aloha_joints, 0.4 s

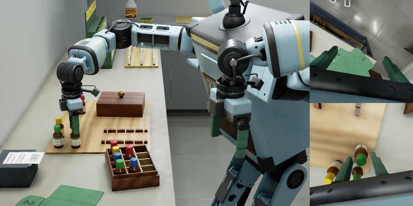R joints 115 36 -111 82 98 -74 41, 561 -244 84, -1 0 -100, -3 100 0, 45. L joints 30 126 -3 127 124 -76 29, 313 399 283, 0 0 -100, 0 100 0, 110. Torso joints 463. Base. Camera 818 1233 761, -33 -87 -37, -93 36 0
[0.526, 2.200, -0.059, 2.225, 2.166, -1.328, 0.500, 1.00, 2.016, 0.636, -1.929, 1.428, 1.711, -1.298, 0.722, 0.41, 0.463, 0.000, 0.000, 0.000]

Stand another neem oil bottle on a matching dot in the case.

[0.525, 2.200, -0.058, 2.225, 2.166, -1.328, 0.500, 1.00, 2.015, 0.636, -1.929, 1.429, 1.710, -1.298, 0.722, 0.04, 0.463, 0.000, 0.000, 0.000]
